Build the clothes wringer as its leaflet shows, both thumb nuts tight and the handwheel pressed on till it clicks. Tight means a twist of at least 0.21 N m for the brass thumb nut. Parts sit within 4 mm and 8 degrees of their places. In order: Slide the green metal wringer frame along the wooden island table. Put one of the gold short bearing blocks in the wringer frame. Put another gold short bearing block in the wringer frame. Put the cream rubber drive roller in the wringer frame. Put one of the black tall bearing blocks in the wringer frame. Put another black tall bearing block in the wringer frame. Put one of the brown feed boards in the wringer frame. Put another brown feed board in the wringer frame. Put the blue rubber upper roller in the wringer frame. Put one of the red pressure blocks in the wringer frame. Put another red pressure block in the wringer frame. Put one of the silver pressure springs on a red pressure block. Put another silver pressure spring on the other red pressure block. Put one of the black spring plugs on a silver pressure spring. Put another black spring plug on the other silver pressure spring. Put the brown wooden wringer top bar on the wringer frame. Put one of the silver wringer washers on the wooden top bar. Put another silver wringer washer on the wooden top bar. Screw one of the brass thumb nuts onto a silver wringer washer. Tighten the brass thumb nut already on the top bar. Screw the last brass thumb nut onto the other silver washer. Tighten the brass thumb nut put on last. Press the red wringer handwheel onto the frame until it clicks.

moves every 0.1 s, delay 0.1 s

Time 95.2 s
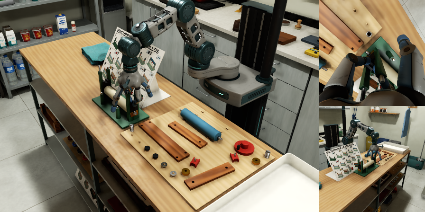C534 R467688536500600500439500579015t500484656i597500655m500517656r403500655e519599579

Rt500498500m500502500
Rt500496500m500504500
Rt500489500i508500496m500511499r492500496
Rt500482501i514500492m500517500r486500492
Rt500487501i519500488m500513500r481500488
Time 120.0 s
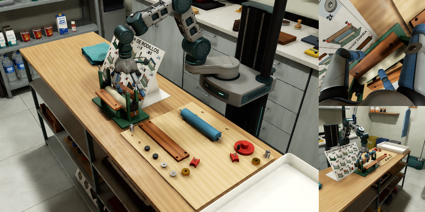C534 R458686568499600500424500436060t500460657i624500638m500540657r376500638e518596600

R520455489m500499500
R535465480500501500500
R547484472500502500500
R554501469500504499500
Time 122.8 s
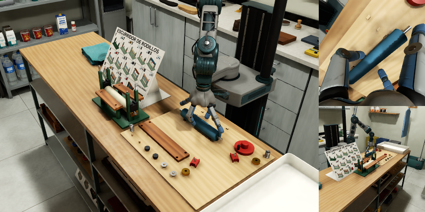C534 R542702521500600501420501440060t500460657i624500638m500539658r376500638e550591577

R500512500
R500507500
hold
Ri501500499r499500499
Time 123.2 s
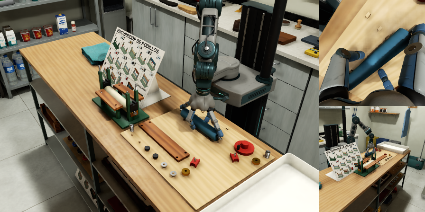C534 R542706521500600501420500440060t500460657i625500638m500539658r375500638e550592573

hold
Rt500505500i499500501m500494500r501500501
Rt500511500i499500501m500488500r501500501
Rt500511500m500488500
Rt500502499i499500501m500495498r501500501
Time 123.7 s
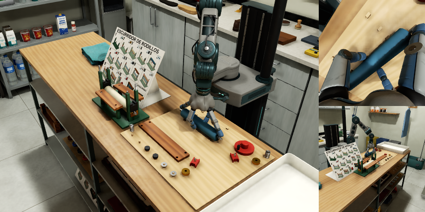C534 R542707522500600500420500440045t500468657i625500637m500532658r375500637e550592573

Rt500510496i497500503m500483493r503500503
Rt500519491i494500505m500470484r506500505
Rt500525488i493500507m500463478r507500507
hold
Rm500463478
Ri492500507r508500507
hold
Rt500522490i499500500r501500500
Ri501500500m500476488
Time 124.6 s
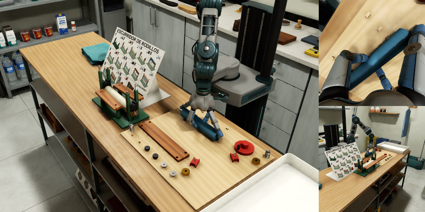C534 R542707521500600500420500440037t500471656i624500639m500527657r376500639e550592573

hold
Ri496500504
Ri493500507
Ri491500508r502500502
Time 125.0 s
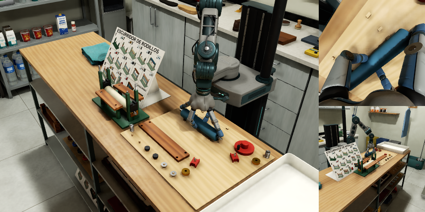C534 R542707522500600501420500440037t500472656i624500638m500529657r376500638e550592573

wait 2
Ri501500500
hold
Ri501500499r503500503
Ri499500501m500481492
Rr504500504
R499497500i497500503r505500504
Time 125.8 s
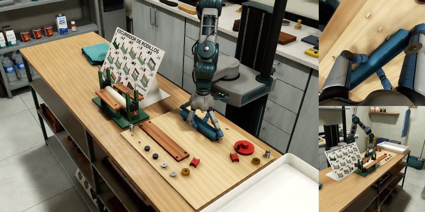C534 R542707522500600501420500440038t500473656i625500637m500529657r376500638e550592573

R499486500
R496473501499501500500
R486462506500502500500
R473455511500503500500
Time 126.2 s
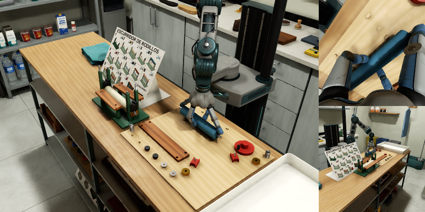C534 R541701522500600500420500440038t500475655i624500638m500531658r377500639e550591577

R460458517
R452464521500500500500
R448468522501499500500
R448469522501498500500
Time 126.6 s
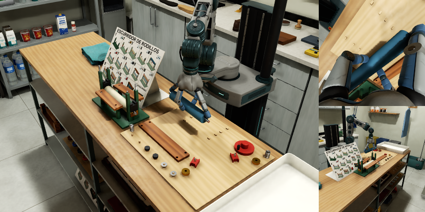C534 R526684528500600500418500442038t500475655i624500638m500532658r377500639e548590590

R448469522500498500500
R448469522500498500500
R448469522500498501500
R448469522500498501500
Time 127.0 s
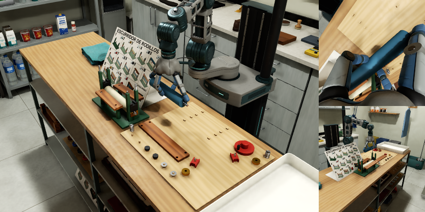C534 R504671537501600500420501440038t500475655i624500638m500532659r377500639e543590595

R448469522498498503500
R448471523497499506500
R447474524497500508500
R446477523497500509500
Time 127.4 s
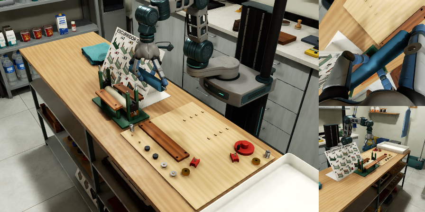C534 R481659547497600497422496437038t500475655i624500638m500532659r377500639e536590597

R444484523498500507500
R444493523
R452506519502502497500
R464517514504503492500
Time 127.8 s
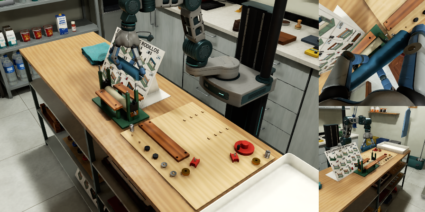C534 R458652557489599494423488437038t500476655i624500638m500532659r377500639e526593598

R481521506504502492500
R494519502503501495500
R501513500
R501508500
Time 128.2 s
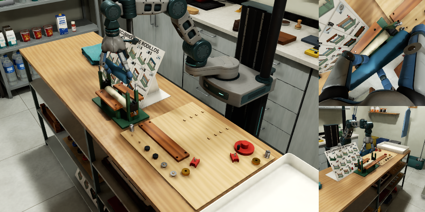C534 R448660561500600500421500439038t500476655i624500638m500532659r377500639e512600593

R500503500500500500500
R500500500
hold
hold
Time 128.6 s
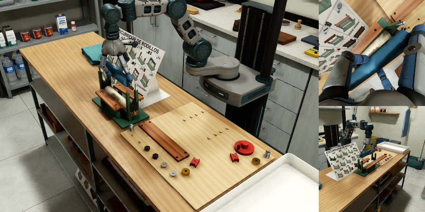C534 R448663561501600500421501439038t500476655i624500638m500532659r377500639e512600593

hold
R503506502
R504514503499499501500
R503523502
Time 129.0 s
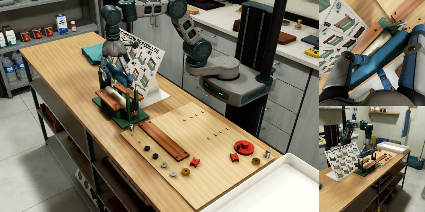C534 R448665561500600500421500439038t500476655i624500638m500532659r377500639e512599593

R502529501
R501532500
R500529500
R500522501
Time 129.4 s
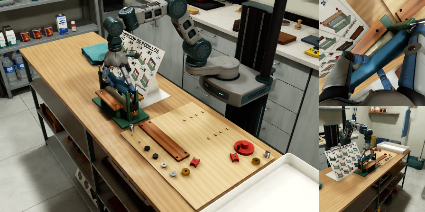C534 R449678561500600500421500438038t500476655i624500638m500532659r377500639e513599594

R501514501e496503503
R501506500e497502503
hold
hold
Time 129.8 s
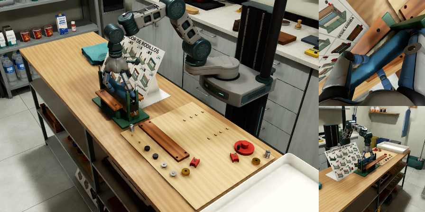C534 R449684562500600500421500438038t500476655i624500638m500532659r377500639e511601594

hold
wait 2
R500499500
R500501500
R500503501
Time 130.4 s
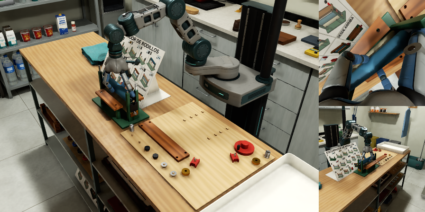C534 R449684561500600500421499438038t500476655i624500638m500532659r377500639e511601594

R500504500
R501504500
R501504500
R501503500
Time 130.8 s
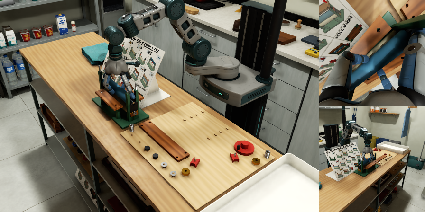C534 R449687561500600500421500438038t500476655i624500638m500532659r377500639e510601594

R500503501
R500503500
hold
R500498500
